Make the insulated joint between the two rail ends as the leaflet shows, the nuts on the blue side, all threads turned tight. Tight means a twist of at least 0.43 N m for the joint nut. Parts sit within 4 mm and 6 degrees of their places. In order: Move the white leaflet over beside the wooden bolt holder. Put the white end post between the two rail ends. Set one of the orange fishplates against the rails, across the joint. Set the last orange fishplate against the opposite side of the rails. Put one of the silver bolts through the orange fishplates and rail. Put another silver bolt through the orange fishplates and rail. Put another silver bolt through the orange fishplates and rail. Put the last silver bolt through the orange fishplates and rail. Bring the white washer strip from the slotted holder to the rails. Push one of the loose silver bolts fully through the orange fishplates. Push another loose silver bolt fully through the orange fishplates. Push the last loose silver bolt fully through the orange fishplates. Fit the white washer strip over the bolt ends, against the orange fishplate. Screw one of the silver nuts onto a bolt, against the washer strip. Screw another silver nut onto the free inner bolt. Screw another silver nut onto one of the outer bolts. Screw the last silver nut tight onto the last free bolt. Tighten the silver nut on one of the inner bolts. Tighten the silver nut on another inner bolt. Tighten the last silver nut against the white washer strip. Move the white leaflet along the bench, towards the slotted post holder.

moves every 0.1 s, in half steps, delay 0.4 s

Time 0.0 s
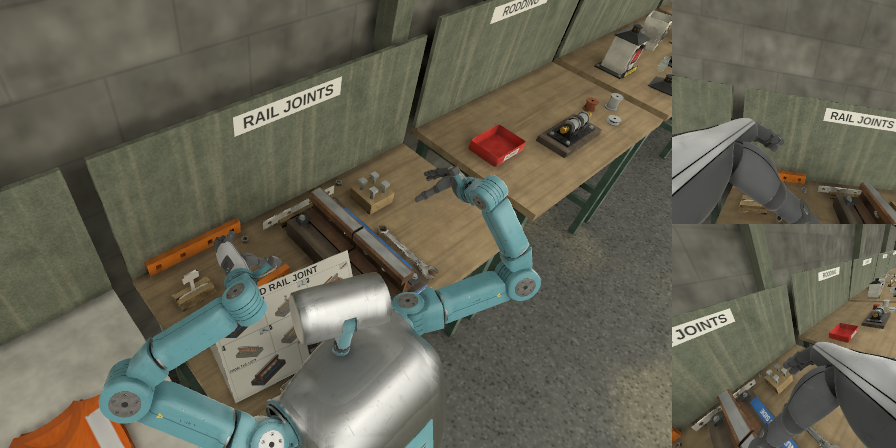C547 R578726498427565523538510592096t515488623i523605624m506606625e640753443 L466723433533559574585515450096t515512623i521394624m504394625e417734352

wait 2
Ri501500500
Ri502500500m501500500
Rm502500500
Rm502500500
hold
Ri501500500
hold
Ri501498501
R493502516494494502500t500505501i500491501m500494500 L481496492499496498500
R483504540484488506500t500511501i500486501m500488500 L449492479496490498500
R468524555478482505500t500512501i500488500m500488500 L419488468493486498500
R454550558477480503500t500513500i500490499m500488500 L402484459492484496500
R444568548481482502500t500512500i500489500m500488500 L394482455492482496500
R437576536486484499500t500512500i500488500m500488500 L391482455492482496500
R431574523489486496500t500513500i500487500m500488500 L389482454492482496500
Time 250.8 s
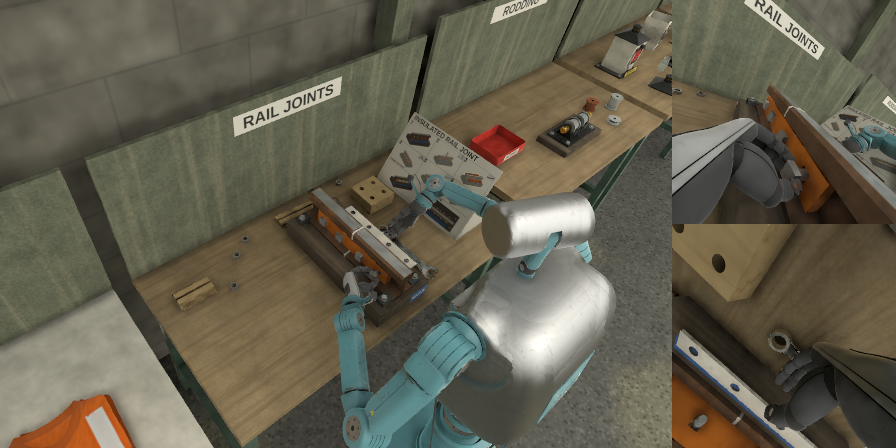C547 R573814537423505436504600503030t515524625i524569625m507569625e659772516 L551803477572535560564499423020t515473624i523437625m506437625e541795358

hold
hold
hold
Lt500490498i500505499m500505499
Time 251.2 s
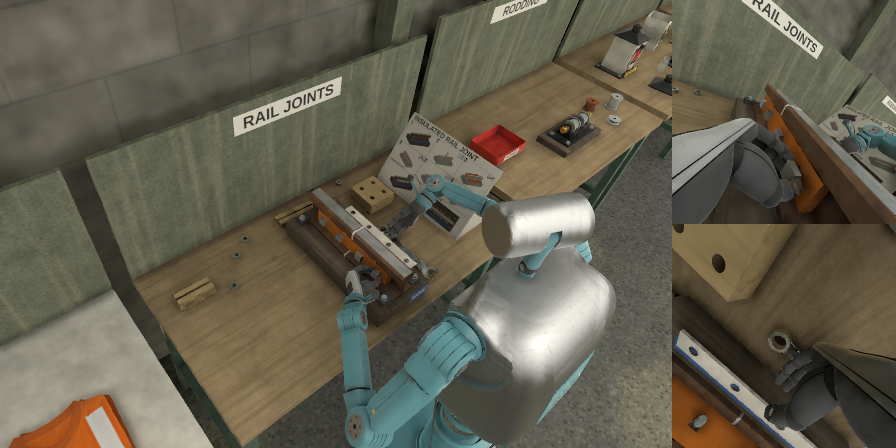C547 R573814537423505436504600503030t515524625i524569625m507569625e659772516 L553803479572534560564499423020t515473624i523437625m506437625e543797360

Lt500500499i500500501m500501500
Lt500501500i500499500m500499500
Lt500501500i500498500m500498500
Lt500501500i500497500m500497500
Lt500502500i500496500m500497500
Lt500504500i500490500m500494500
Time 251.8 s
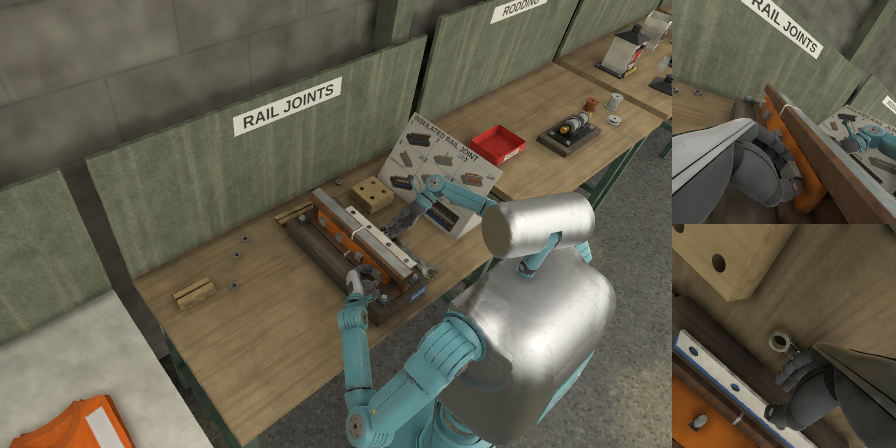C547 R573814537423505436504600503030t515524625i524569625m507569625e659772516 L553803479572534560564499423022t514474624i523438626m506437625e543797360

Li500489500
Lt501501500i501489500m500496500
Lt501499500i501492500
hold
hold
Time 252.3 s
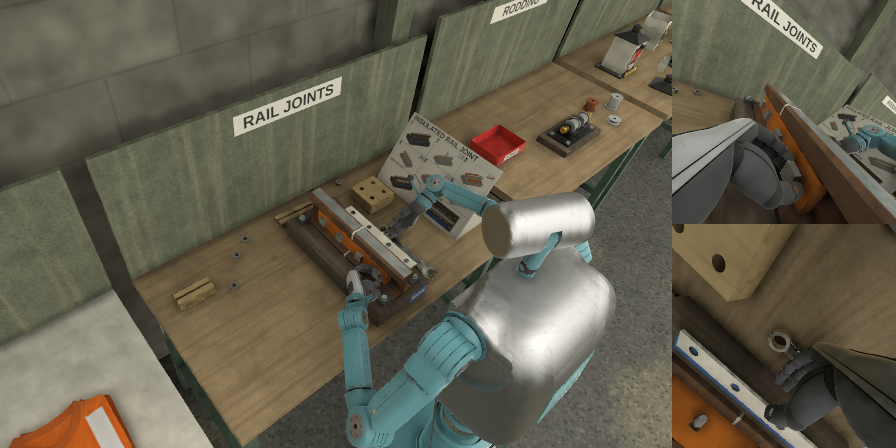C547 R573814537423505436504600503030t515524625i524569625m507569625e659772516 L554803479572534560564499423028t514478624i523435625m506433625e543797360

Li501498501
Li501499501
Li501500501
L496500498t500507500i501492500m501492500
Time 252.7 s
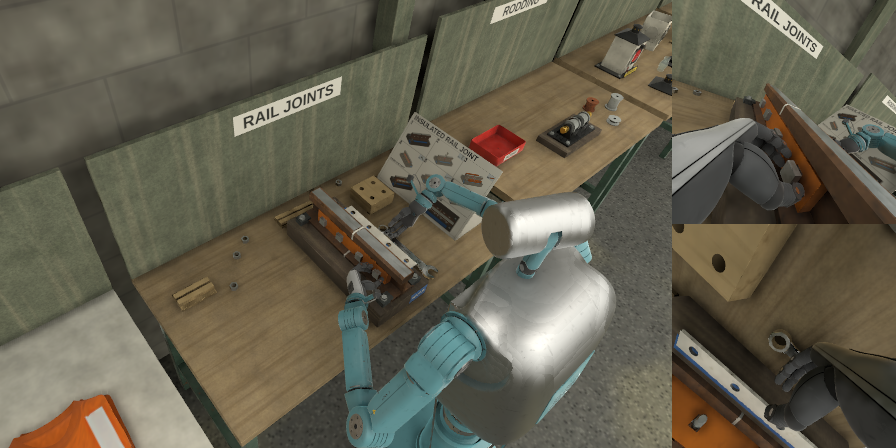C547 R573814537423505436504600503030t515524625i524569625m507569625e659772516 L554803479572535560564499423036t515478624i523425625m506429625e543797360

L487500490t500512500i501485500m501487500
L477500485t500517500i500482499m500483500
L475500485t500513500i499490500m500487500
L476500493i499497500
L478502505501498502500
L480502514
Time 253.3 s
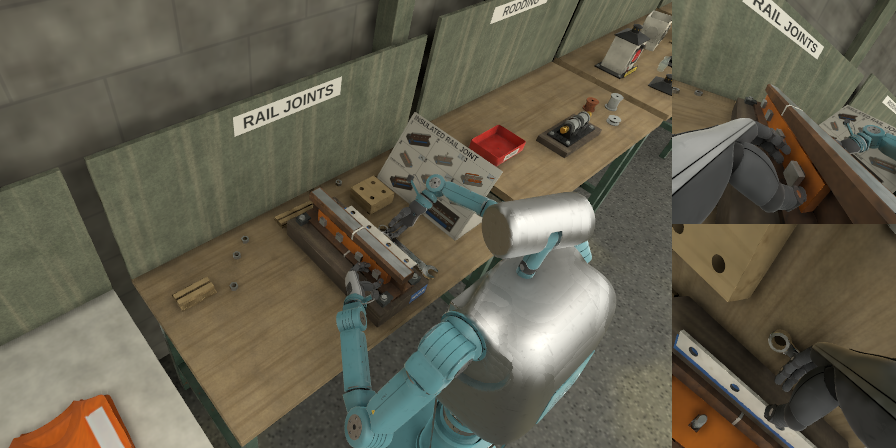C547 R573814538423505436504600503030t515524625i524569625m507569625e659772516 L552803478572535560564499423053t515486624i525416625m507420625e542796359

L483502517502496499500i500501500
L484502516
L483502514500496500500
L481502515
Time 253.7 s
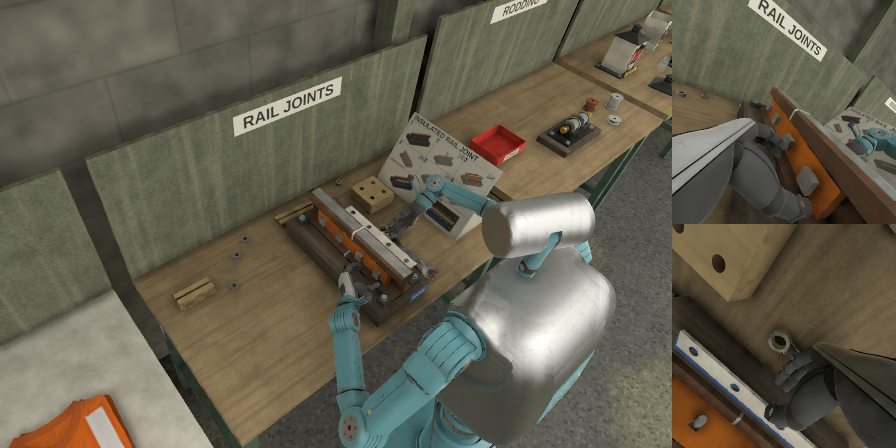C547 R573814537423505436504600503030t515524625i524569625m507569625e659772516 L547803477572535560564500424071t515496624i524409625m506410625e539794358

L481502515500498500500
L490502513500498500500
L503500513
L512498511
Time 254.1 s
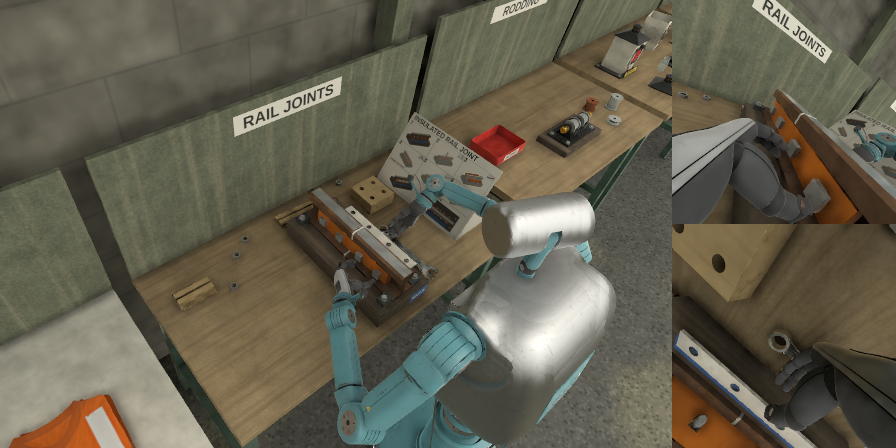C547 R573814537423505436504600503030t515524625i524569625m507569625e659772516 L543804480571534562566500425071t515496624i524410625m506410625e538794361

L512500511
L510502510
L509500508
L511500507
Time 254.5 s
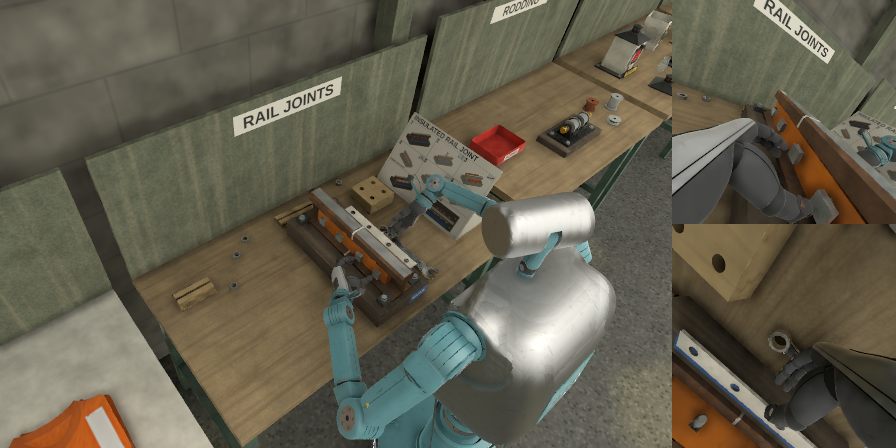C547 R573814537423505436504600503030t515524625i524569625m507569625e659772516 L542804484570534563567500426071t515496624i524410625m506410625e538795364

L508500506
L507500505
hold
hold
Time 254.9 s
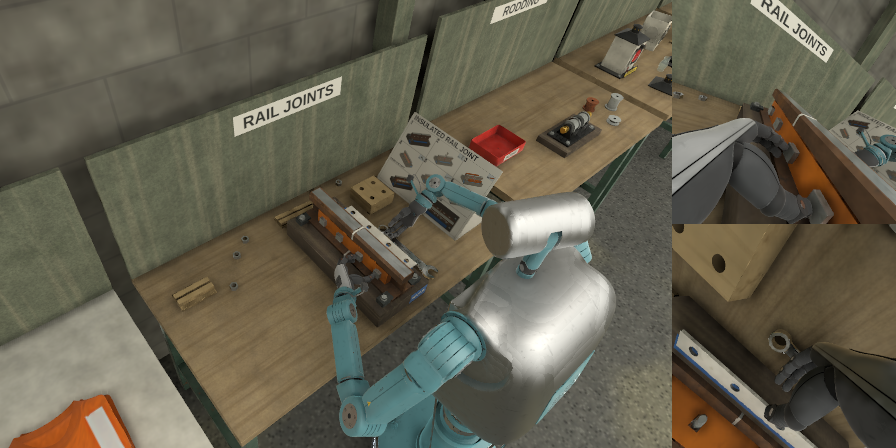C547 R573814537423505436504600503030t515524625i524569625m507569625e659772516 L544804485570534563567500426071t515496624i524410625m506410625e539796366

Lt502501500
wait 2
R490502490
R478502482
R474500478 Lt503501501
R476500481
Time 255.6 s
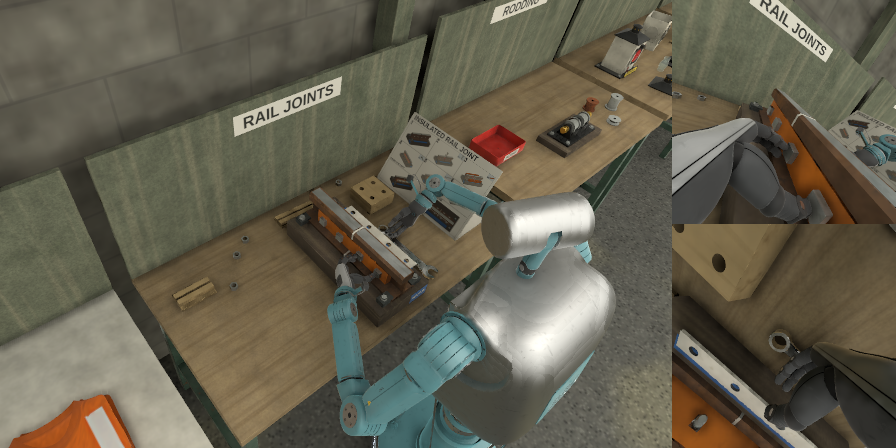C547 R573814537423505436504600503030t515524625i524569625m507569625e659772516 L545804486570534563567500426071t514496624i524410625m506410625e540796366

R483500486
R488500489
R490500490
R491502492 Lt504501500
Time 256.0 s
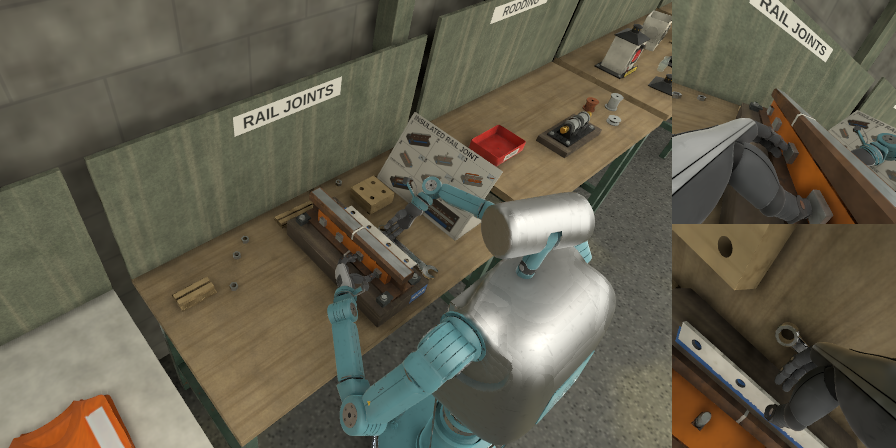C547 R568814534423505436504600503030t515524625i524569625m507569625e658772515 L545804486570534563567500426071t514496624i524410625m506410625e540796366

R493502495
R499500498
hold
hold
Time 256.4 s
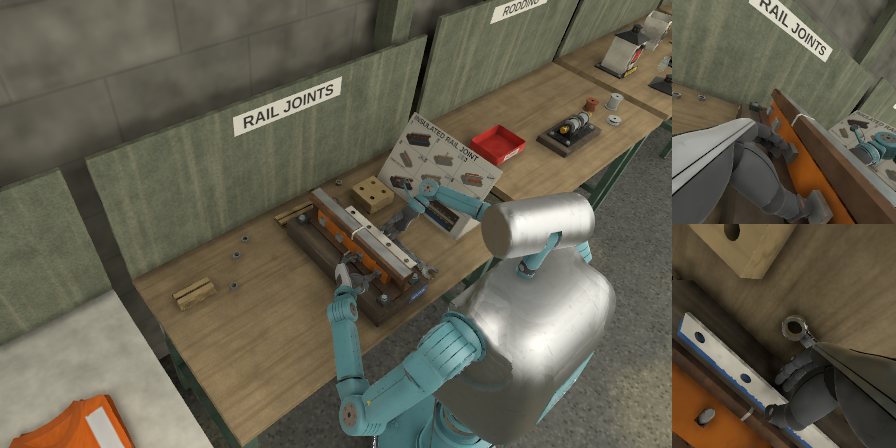C547 R565814531423505436504600503030t515524625i524569625m507569625e657773514 L545804486570534563567500425071t514496625i524410625m506410625e539796366

Rt500504499i500498500m500498500 Lt504502499
Rt500506499i500496500m500496500
Rt500505500m500496500 Lt505502499
Ri500496500m500496500
Rt500503500i500496500m500496500
Rt500504500i500496500m500496500 Lt504501501
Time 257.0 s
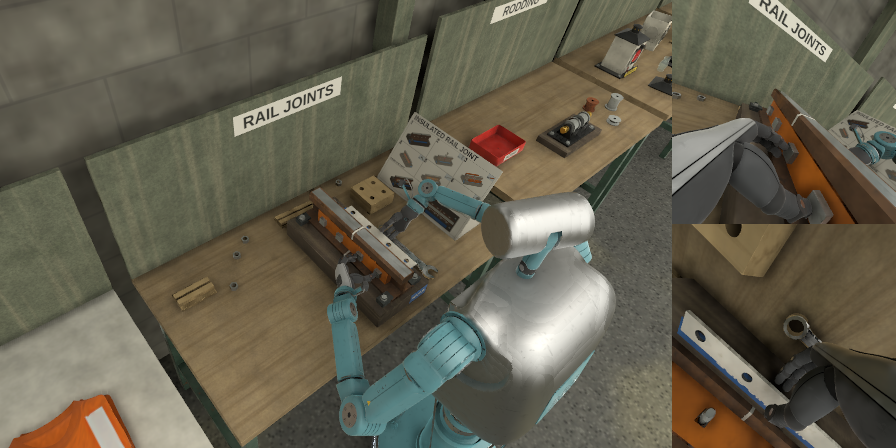C547 R565814531423505436504600503029t515525624i524569625m507569625e656773514 L545804486570534563567500425071t514496625i524410625m506410625e539796366

Ri500495500m500496500 Lt504500501
Rt500504500i500495500m500495500
Rt499504500i500495500m500495500
Rt499504500i500495500m500495500
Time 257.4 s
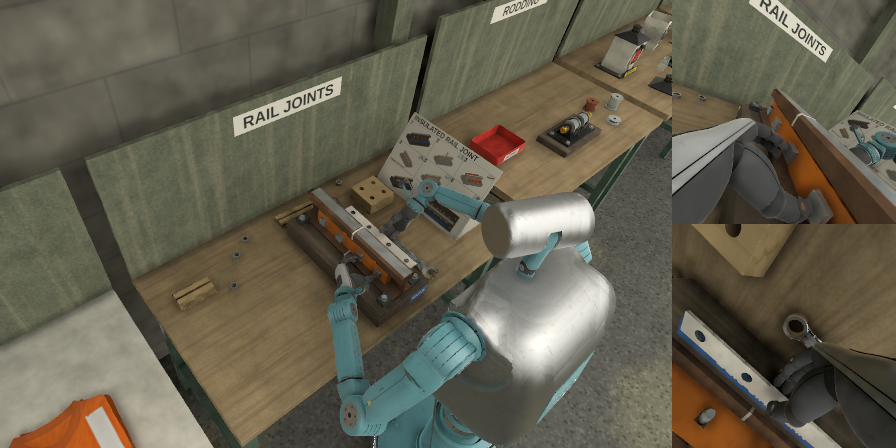C547 R565814531423505436504600503020t516530624i524565625m507564625e656773514 L545804486570534563567500426072t515497623i524410625m506410625e540796366

Rt500504500i500494500m500495500
Rt500504500i499494500m500495500
Rt500504500i499494500m500495500
Rt500502499i499498499m500499499
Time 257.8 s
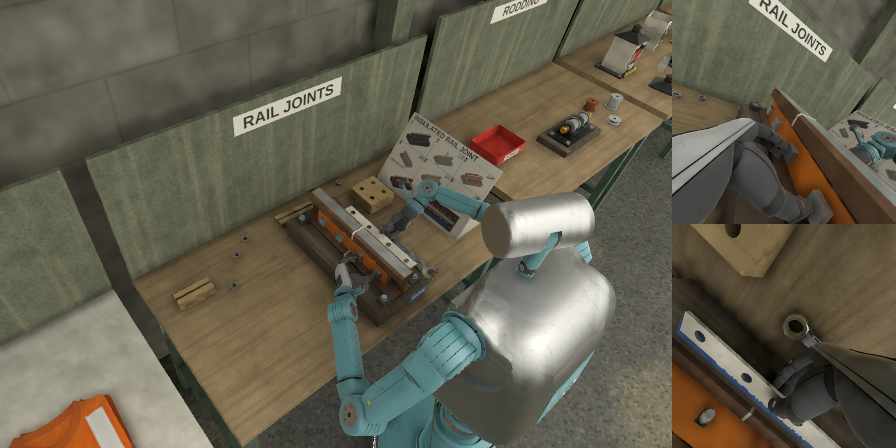C547 R565814531423505436504600503010t515534624i524560626m507558625e656773514 L545804486570534563567500425072t515497624i524410625m506410625e539796366

Rt501506497i499498498m499498498
Rt501507497
Rt501508498i500496499m499496499
Rm500495499 Lt504500501
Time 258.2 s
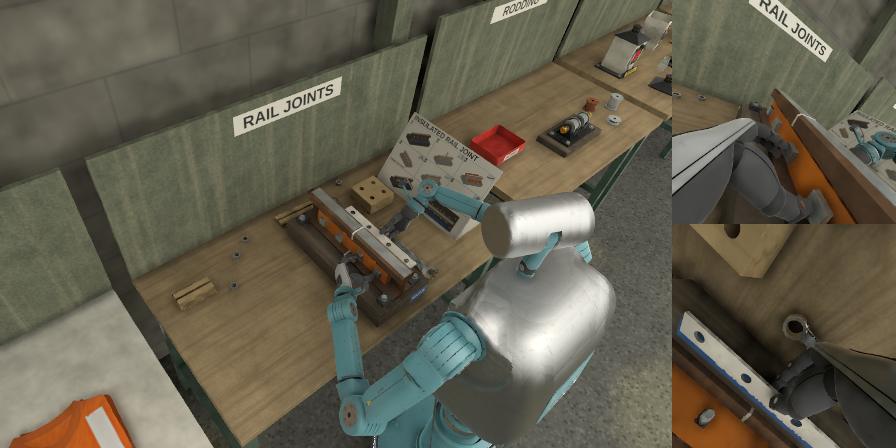C547 R565814531423506436504600503002t515537625i524555626m507554626e656773514 L545804486570534563567500425072t515497624i524410625m506410625e539796366

Li501501501
hold
hold
Lt504500500
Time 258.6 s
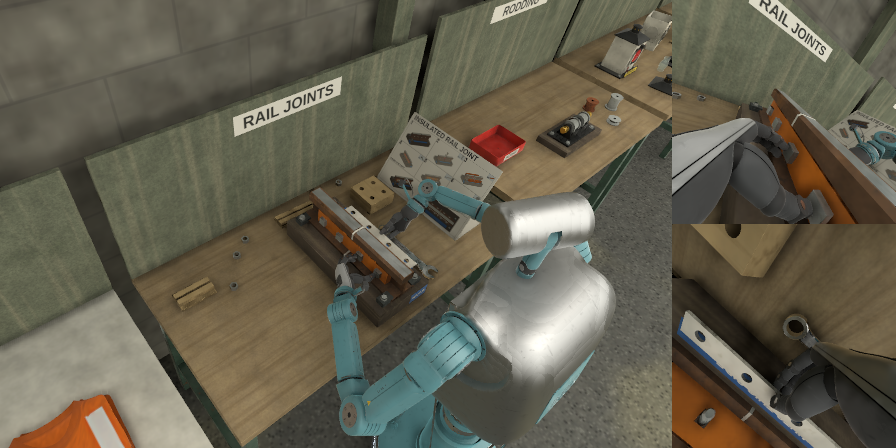C547 R565814531423505436504600503001t515538624i524555625m506555625e656773514 L545804486570534563567500425072t515497624i524410625m506410625e539796366

Li500500499
R500498500
R500496500
R501492502502500499500 Lt504500499
R503488503503500497500
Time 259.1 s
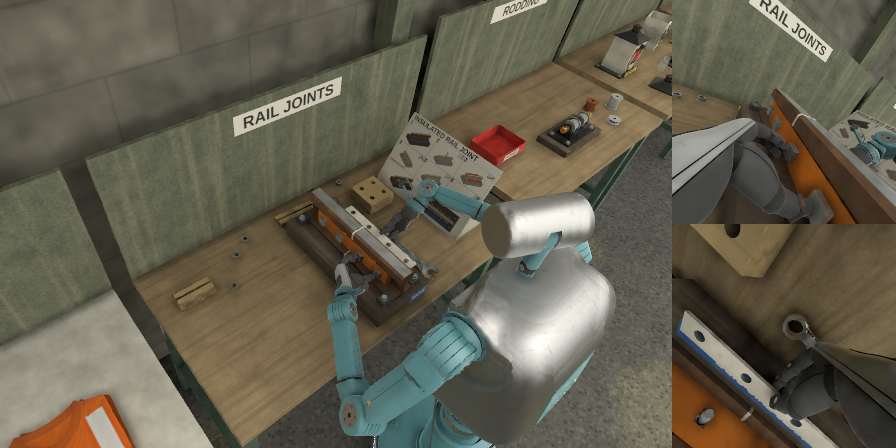C547 R565814531423506436504600503001t515538624i525554626m507554626e656773514 L544804486570534563567500425071t515496625i524410626m506410625e539796366

R503482503508500491500
R501474502514500483500 Lt504500500
R499468498521500475500
R496470495526500471500
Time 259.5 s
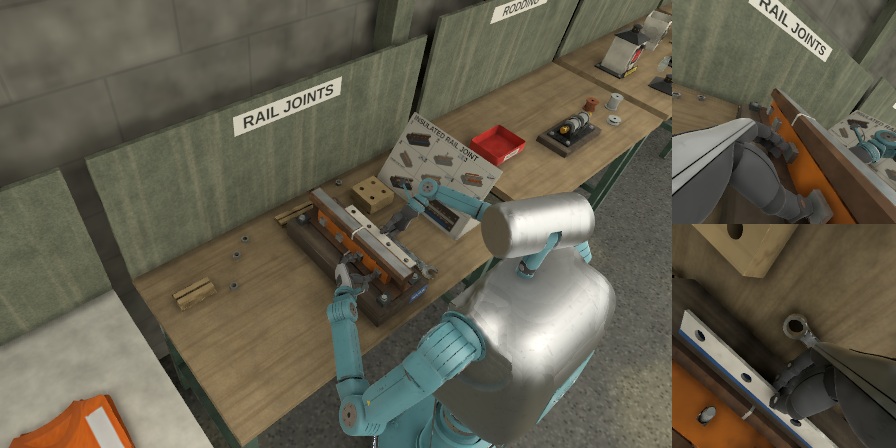C547 R565813531424506436505600504001t515538624i525554626m507554626e657773514 L545804486570534562566500425071t515496624i524410625m506410625e539796366

R492472494527500470500e487458521 Li499500501
R491476492526500468500 Lt504500501
R491476492526500468500
R487478490526500468500
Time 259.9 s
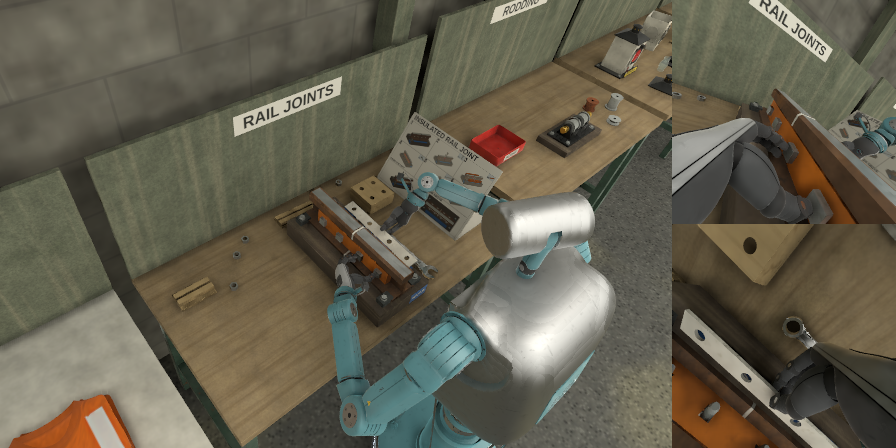C547 R565808531426525438519597516001t515538624i525554626m507554626e658769517 L545804486570534563567500425072t515497624i524410625m506410625e540796366

R485478489526500468500
R485480489527500470500
R485482489527500470500 Li501501499
R484482487526500468500
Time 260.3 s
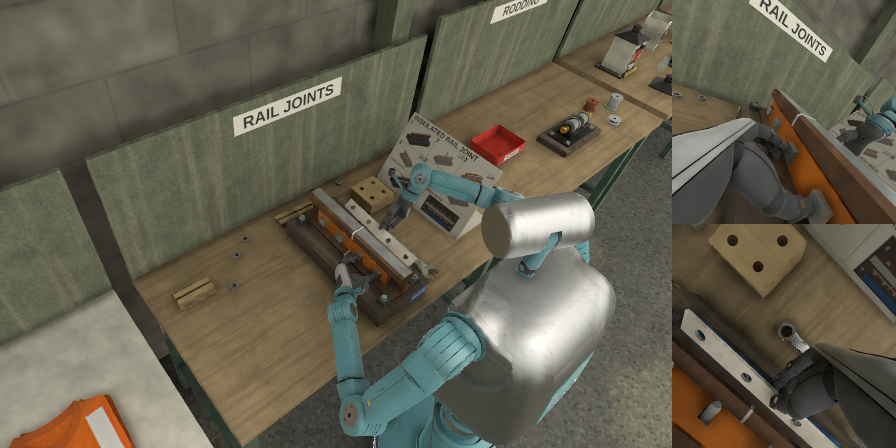C547 R563804530435553445540585534001t515538624i525554626m507554626e654761521 L545804486570534563567500425072t515497624i523410626m506410625e540796366

R483484486526500468500 Lt503500500
R483486486526500468500
R483488486527500470500 Li500499500
R480488485526500471500
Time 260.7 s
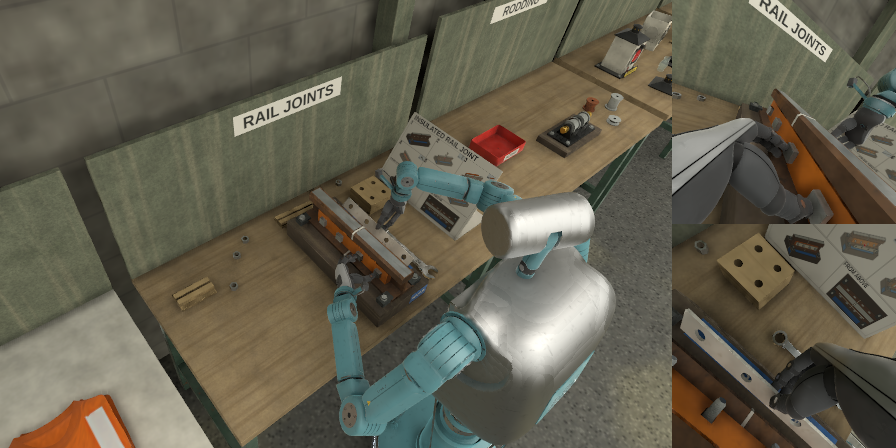C547 R561801528450576458558565548001t515538624i525554626m507554626e643754520 L545804486570534563567500425071t515497625i523410625m506410625e539796366

R484492487521500475500 Lt503499500
R488494489516500482500
R495496497510500490500
Li500500501
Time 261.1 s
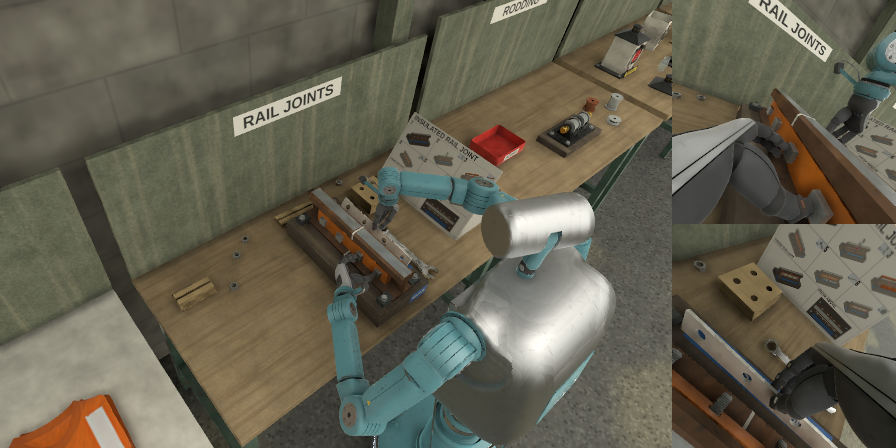C547 R557799525469592474570540559001t515538624i525554626m507554626e628748515 L545804486570534562566500425071t515497624i524411625m506410625e539796366

R501500502
hold
R500500500
R495506497495498504500 Lt503500501
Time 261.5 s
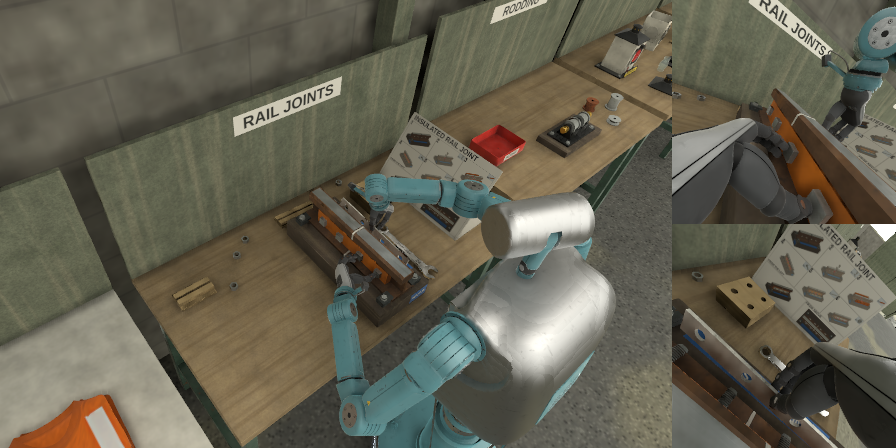C547 R556798524480597484574526562001t515538624i525554626m507554626e618744508 L545804486570534563567500425071t515496624i524410625m506410625e539796366

R489510493491498505500
R488508492493498504500
R488504492 Li500499499
R492502494498500501500
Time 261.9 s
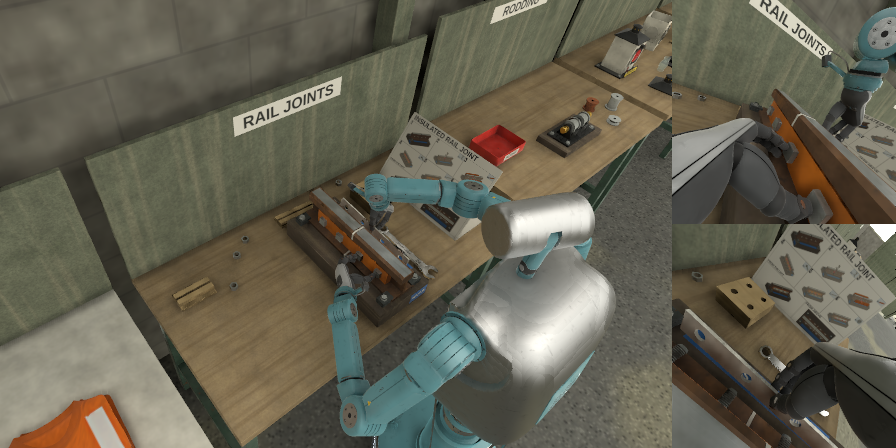C547 R555798524480597483574526562001t515538624i525554626m507554626e618744508 L545804486570534563567500426071t515496624i524410626m506410625e540796366

hold
Lt503500500
hold
Rt500507498i499498499m499495497 Li500501500
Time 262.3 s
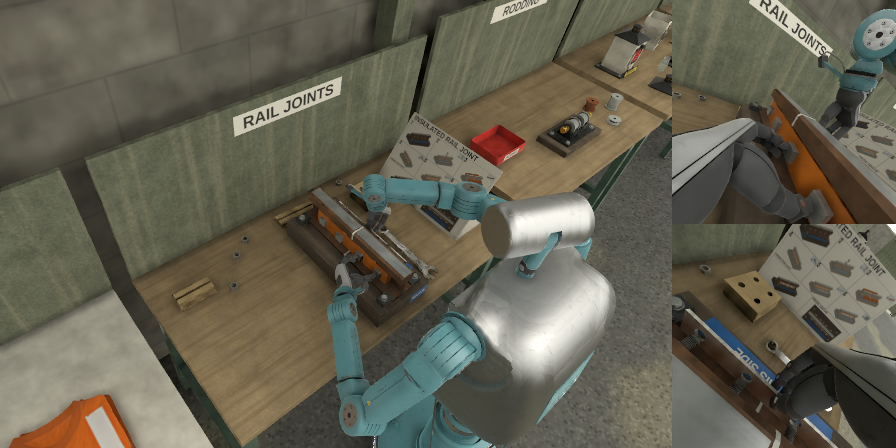C547 R553799522478595479573530562001t515538624i525554626m507554626e617745507 L545804486570534563567500425071t515496625i524410626m506410625e539796366

hold
R500498500
R496498495 Lt503500499
R493498495
R493500495
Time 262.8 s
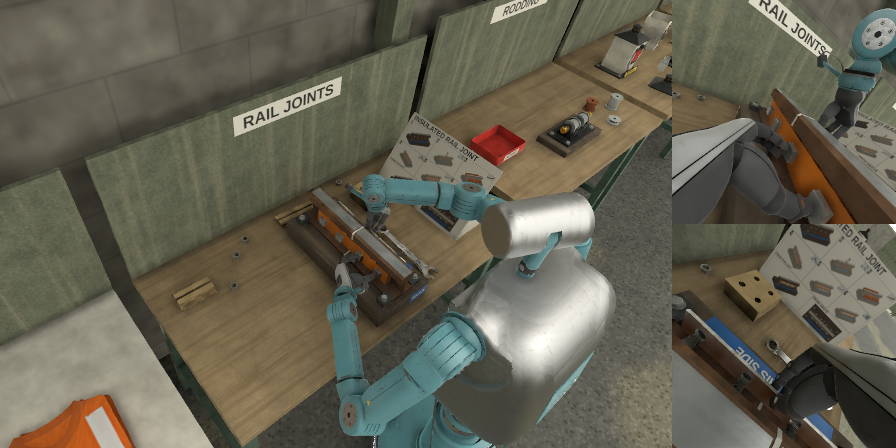C547 R552799522478595479573531561001t515538625i524554626m506554626e616745506 L545804486570534562566500425071t515496625i524410625m506410625e539796366

R493500495
R495500494 Li500500501
R495498494e496492498
R493498495e497486497 Lt503499501
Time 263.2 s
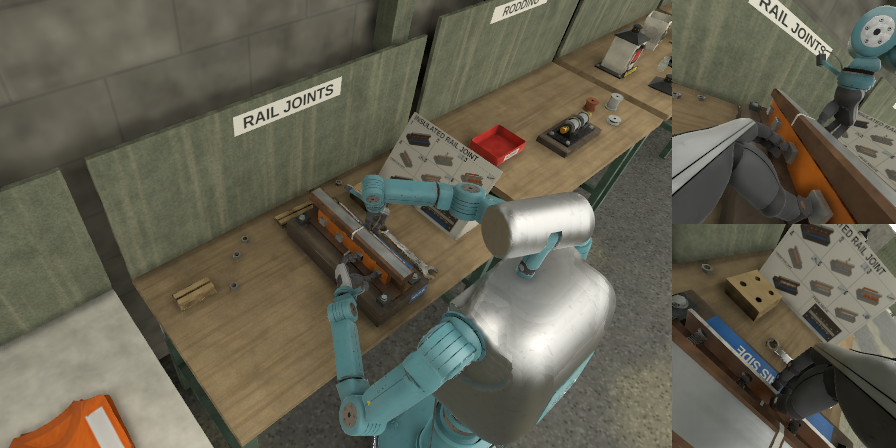C547 R551799521478595479573530561001t515538625i524554626m506553625e616745505 L545804486570534563567500425072t515497624i524410625m506410625e539796366

hold
hold
R499500498 Lt503500501
hold
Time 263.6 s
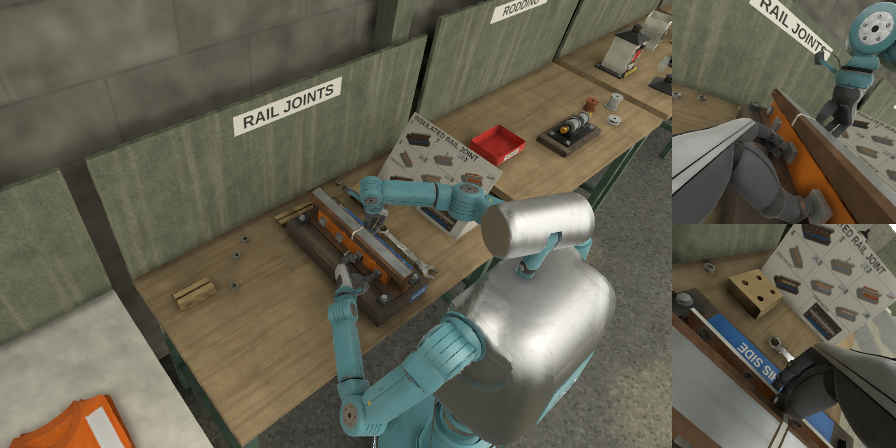C547 R550799519478595479573530561001t515538625i524554626m506553625e614744504 L545804486570534563567500426071t515496624i524410626m506410625e540796366

Li501500499
hold
R499500498500498500500 Lt503500500
R500498500500496500500
R500498500500496500500
R498498501500496500500 Li499500501
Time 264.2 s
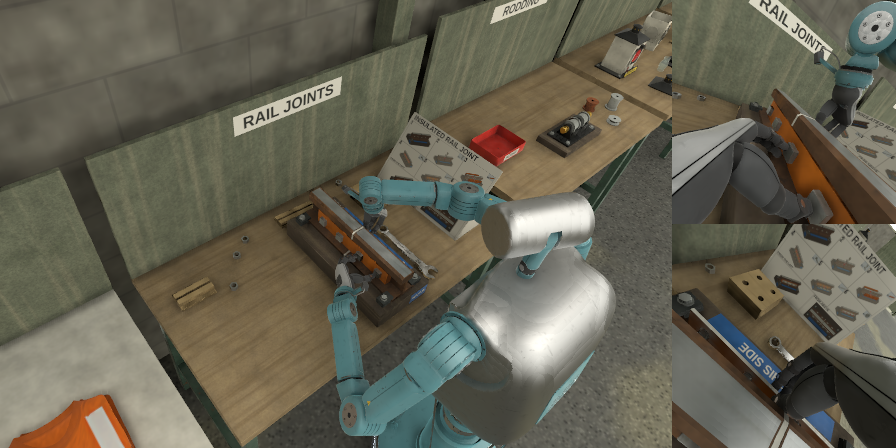C547 R550799519478595479573531561001t515538624i524555626m506554625e614743504 L545804486570534563567500425071t515496625i524410625m506410625e539796366

R498498501500496500500
R500498500500496500500
R500498500500496500500
R500498497 Lt503500500
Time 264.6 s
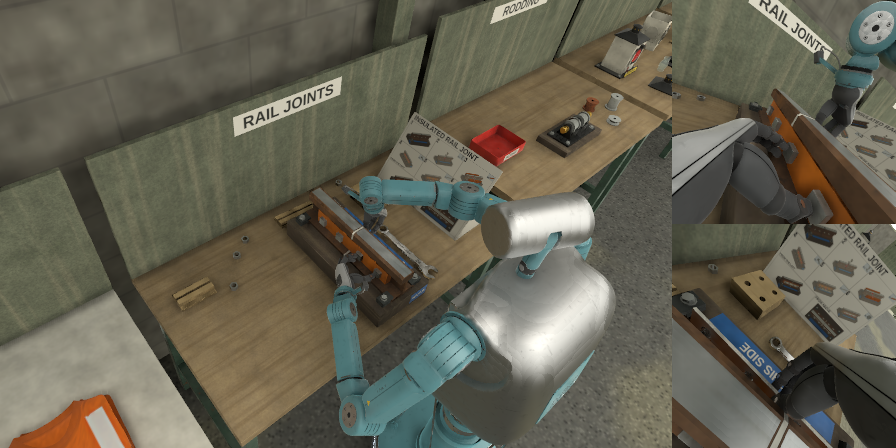C547 R550799519478595478572531563001t515538624i524555626m506554625e614743505 L545804486570534562566500425071t515496625i524410625m506410625e539796366

hold
R499498498500502500500 Li500500499
hold
R500498500500502500500
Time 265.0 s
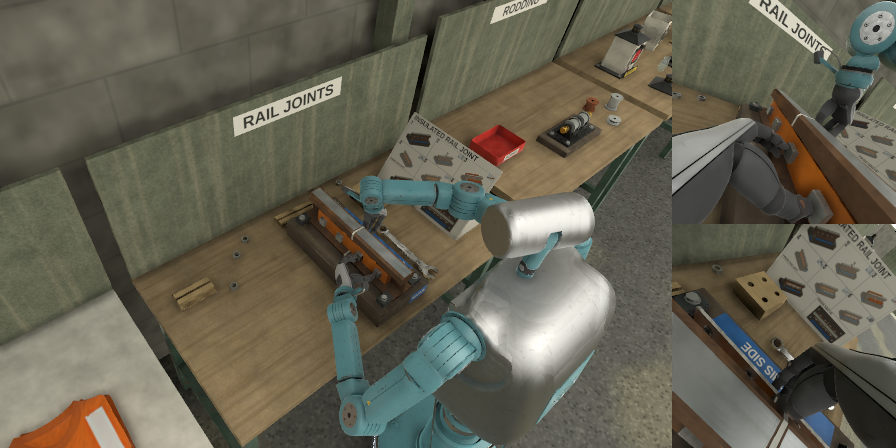C547 R550799520478595478570531564001t515538625i524555626m506554625e614743505 L545804486570534563567500425071t515496625i523410626m506410625e539796366

hold
hold
R500500500494500508500 Lt504500500
R503500500487502516500
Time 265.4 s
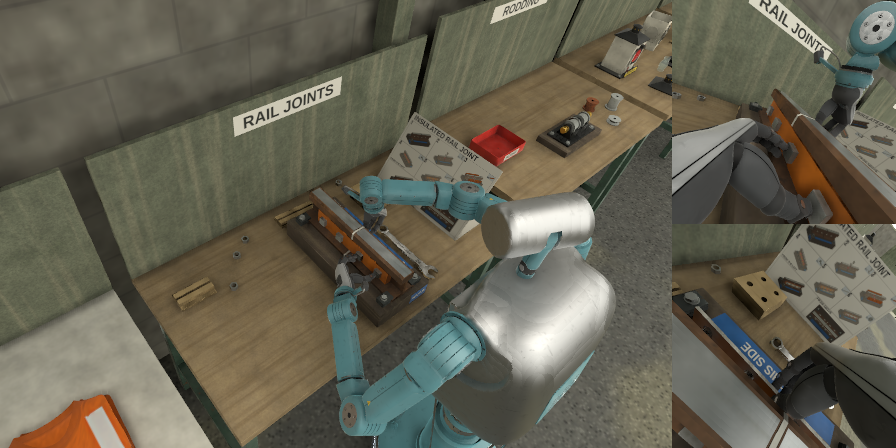C547 R550799520478595478571531564001t515538624i524555626m506554625e614743505 L545804486570534562566500425071t515496624i523410625m506410625e539796366

R504498502484502518500
R504498502482502520500
R503498503482502520500
R503498503482502520500 Li501500501
R504498502482502520500
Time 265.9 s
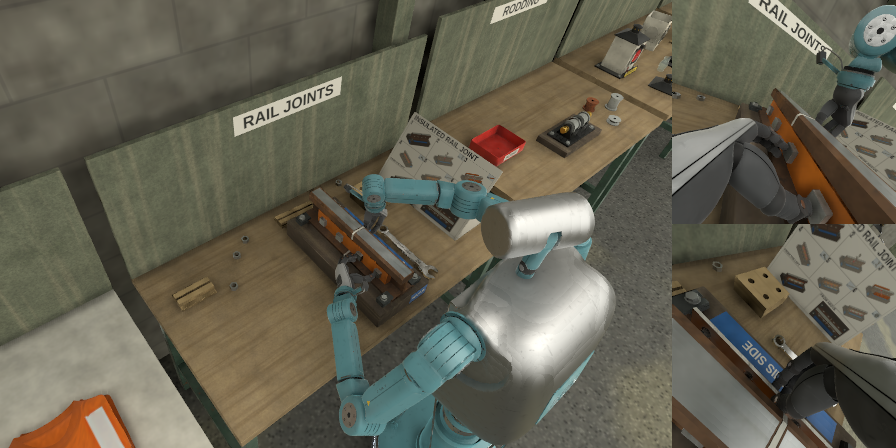C547 R550799519473593474569538562001t515538624i524555626m506554625e617744507 L545804486570534562566500425071t515496624i523410625m506410625e539796366

R504498502482502520500
R503496500482502520500
R501496502482502520500 Lt503500500
R500496500482502520500t499507498i499495499
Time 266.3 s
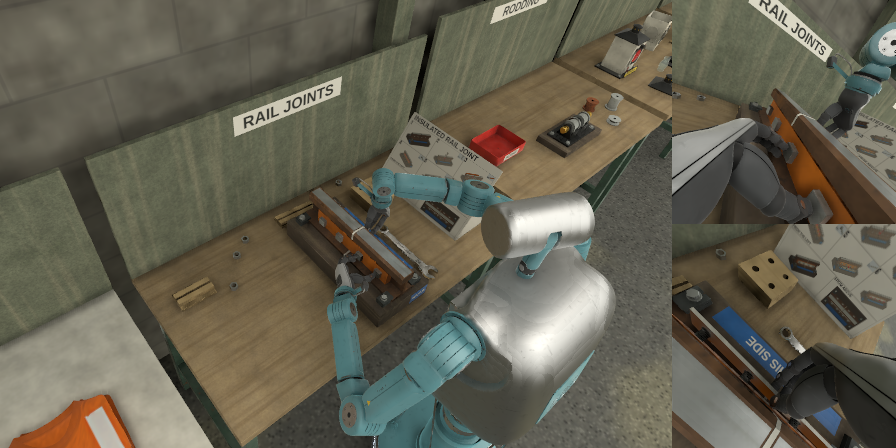C547 R550799519460584464563554555002t515538625i524555626m506554625e625748513 L545804486570534562566500425071t515496624i523410625m506410625e539796366

R500496500484502518500
R502496499489502512500
Rt501504499i499496499m500497500
Rm500498500 Lt502500500i500500499
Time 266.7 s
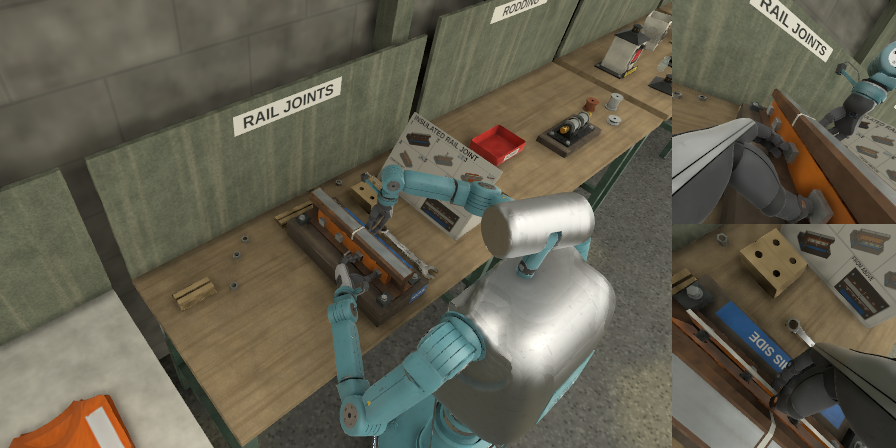C547 R550799519448573455556569546003t515538625i525556626m506556626e632752516 L544804486570534563567500426071t516497624i524410626m506410625e540796366

R501502502
Rt501504499
Ri499498499m500497499
L500500500500500500500t503499501
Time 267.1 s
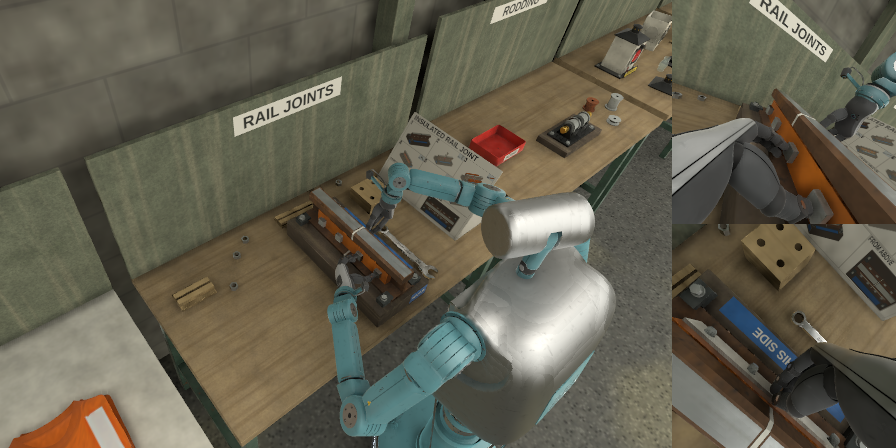C547 R549797519441564450550577540000t514542624i524551625m506551624e636754517 L545804486570534563567500426071t516497624i524410626m506410625e540796366

Rt501505499
Rt501505498i500497499 L501500502
hold
Lt502499500
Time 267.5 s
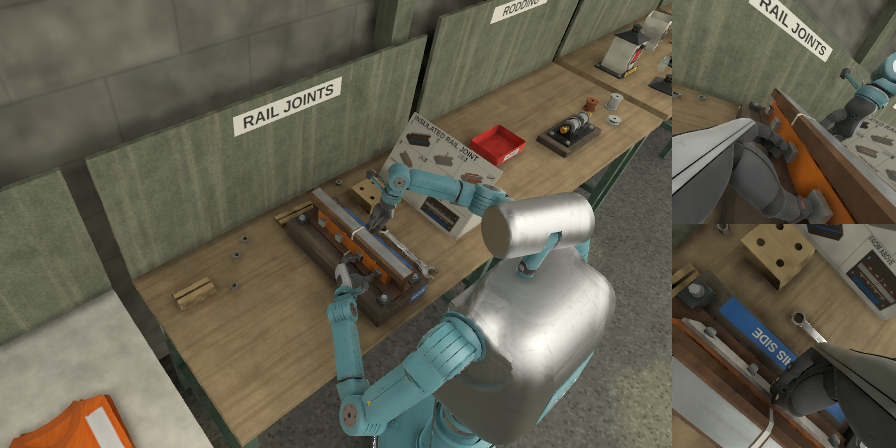C547 R549798519442564450550577540000t515542624i523551625m506551625e636754517 L545804486570534563567500425072t515497624i524410625m506410625e540796366

Rt501502499i500499499m500499499
Ri499499500 Lt501499500
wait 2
Rm500498500
Ri500498499
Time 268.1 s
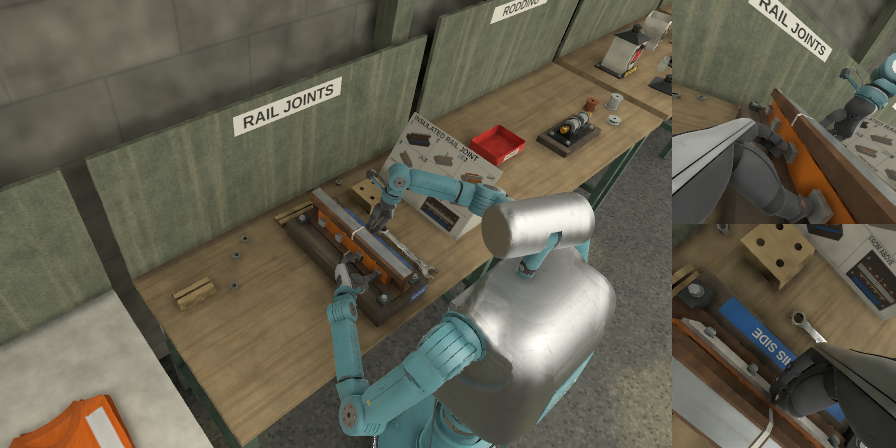C547 R550798519442564450550577540000t515542624i524550625m506551625e636754517 L545804486570534562566500425071t516496625i524410625m506410625e539796366

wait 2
R508498506
R513498513 Lt501499500
R516504513
R515512511
R509522508 Lt501499500
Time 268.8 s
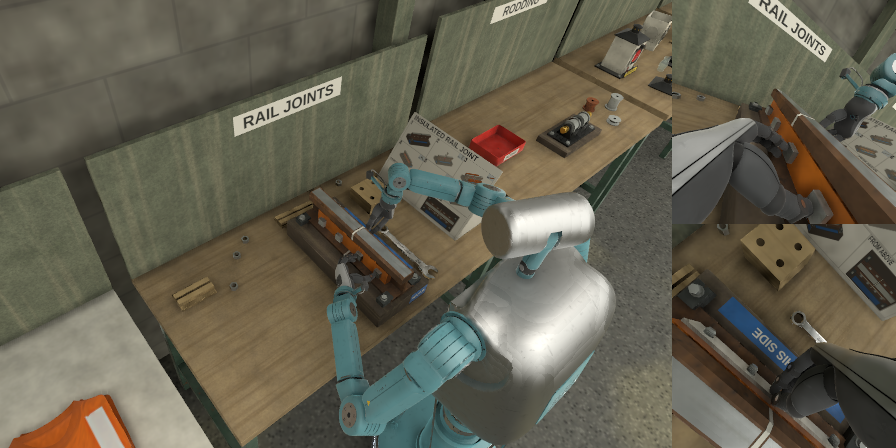C547 R550798519442564450550577540000t515541624i524550625m506550625e636754517 L545804486570534562566500425071t516496625i524410625m506410625e539796366

R503528503
R496524498
R492518494
R491508492 Lt500499500
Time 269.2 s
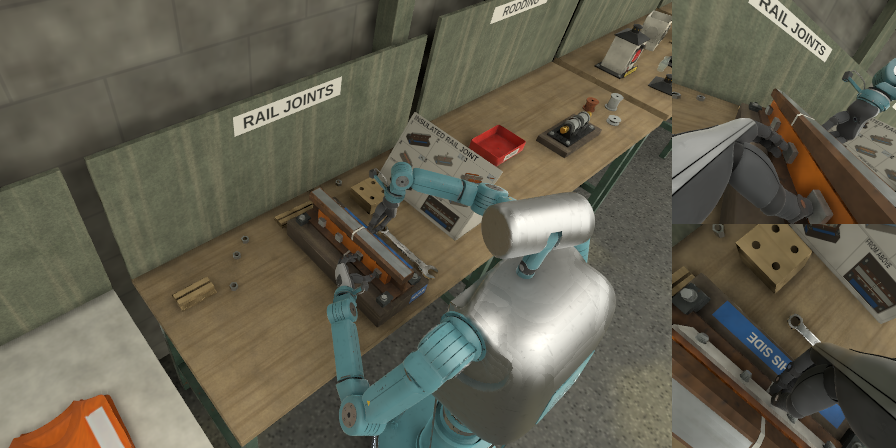C547 R552799521442564450550577540000t515541624i524550625m506550625e638755518 L545804486570534562566500425071t515496624i524410625m506410625e539796366

R491502492
R492500494
R492500494
hold
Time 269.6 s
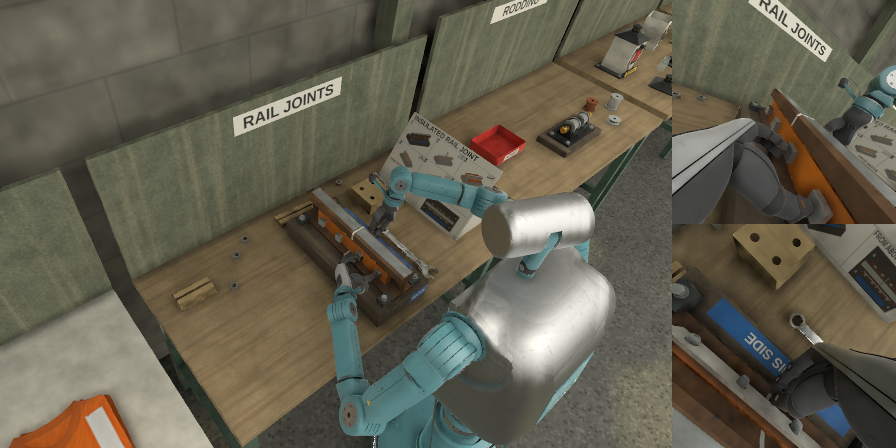C547 R552803521442564450550577540000t515541624i524550625m506550625e638757517 L545804486570534562566500425071t515497624i524410625m506410625e539796366

hold
Rt500503500
Li500500501
R501498502t500504499i499498499
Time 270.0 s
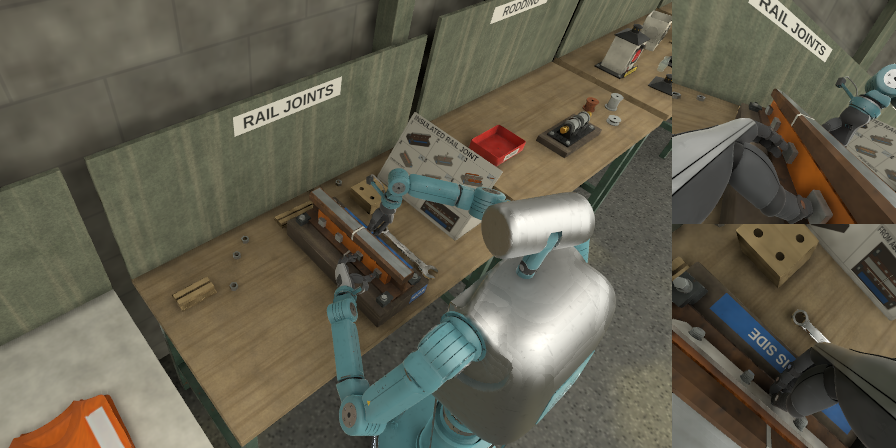C547 R550804520442564450550577540000t515541624i524550625m506550625e636757516 L545804486570534562566500425071t515497624i524410625m506410625e539796366

R513486510t501505498i499497499m500497498
R526472522t500503499i499498500m500498499
R529462526
R524458519
R510472510
R504490505i500498499 Li500500499
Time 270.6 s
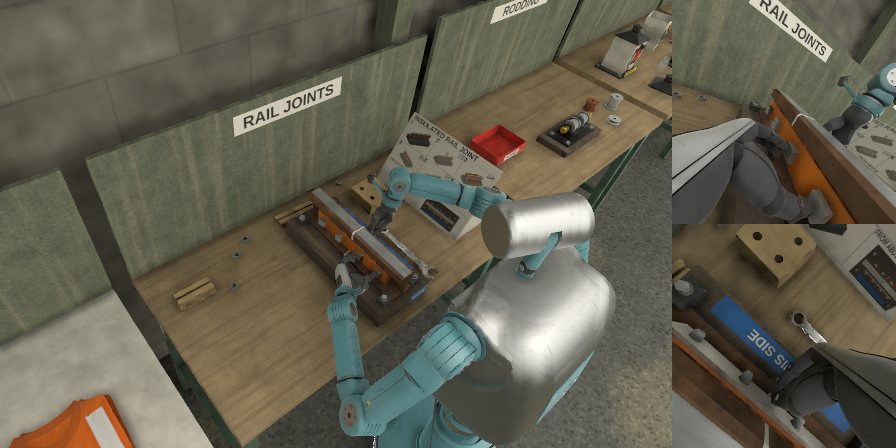C547 R552802521442564450550577540000t515542624i524551625m507550625e637757517 L545804486570534563567500425071t515496624i524410626m506410625e539796366

hold
Ri500498499
hold
Rt500498501i501506502m499497498
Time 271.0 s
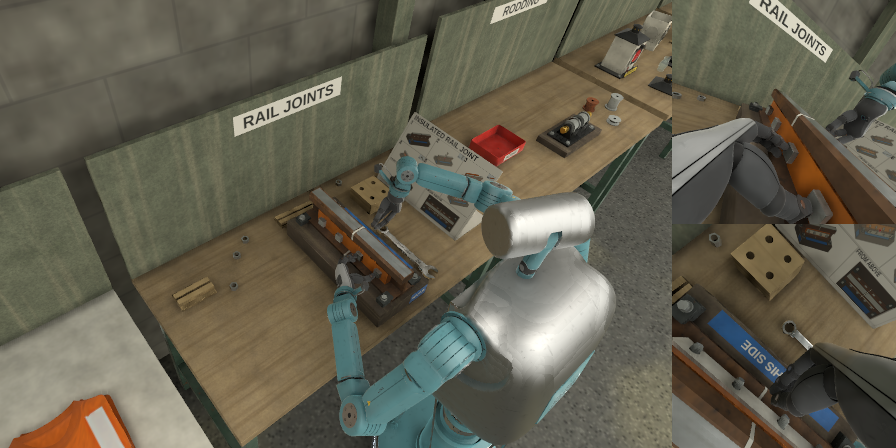C547 R556795524441564450550577540000t515542624i523551626m507551625e641754520 L545804486570534563567500425071t515496624i524410626m506410625e539796366

Rt499481503i501521504m498489484 Lt501500501i500500501
Rt499466503i498541502m498487467
Rt498459500i492542499m499494456
Rt502467498i493532497m501503466
Rt501475495i495519496
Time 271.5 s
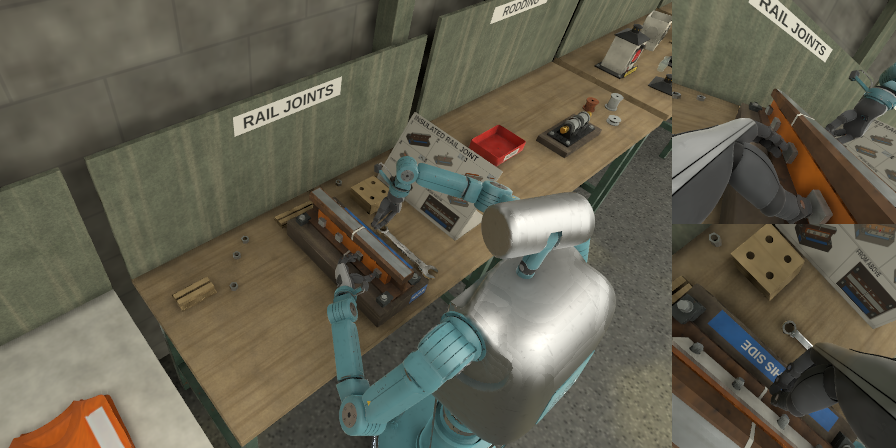C547 R556795524442564450550577540000t515541624i524551626m507550625e641754520 L545804486570534562566500425071t515496624i524410625m506410625e539796366

Ri496512496 Lt501501499
Rm501501498 Li500500499
Rt500497499
hold
